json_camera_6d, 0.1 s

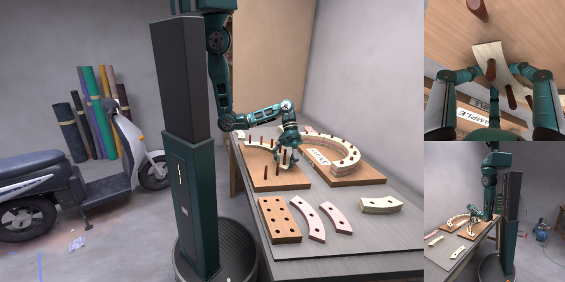R 348 94 945, 4 90 43, -15 -42 89, 50, tips 0 -32 151, 33 19 152, -26 15 151. Base. Camera 573, -5 -90 -43
{"arm": {"position": [0.348, 0.094, 0.945], "rotation": [-0.987, 0.102, -0.122, -0.154, -0.421, 0.894], "gripper": 0.050, "thumb": [0.000, -0.032, 0.151], "index": [0.033, 0.019, 0.152], "middle": [-0.026, 0.015, 0.151]}, "base": [0.000, 0.000, 0.000]}

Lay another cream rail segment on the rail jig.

{"arm": {"position": [0.348, 0.100, 0.948], "rotation": [-0.987, 0.103, -0.122, -0.154, -0.420, 0.894], "gripper": 0.035, "thumb": [0.001, -0.029, 0.150], "index": [0.016, 0.008, 0.146], "middle": [-0.017, 0.018, 0.149]}, "base": [0.000, 0.000, 0.000]}
